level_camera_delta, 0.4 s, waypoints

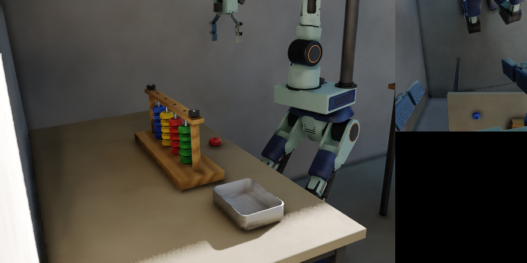R 113 215 1730, 0 100 0, 64 0 -77, 138. Base. Camera 484, -2 34 94, 100 5 0

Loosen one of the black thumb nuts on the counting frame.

R500500499500500500500 B526532487
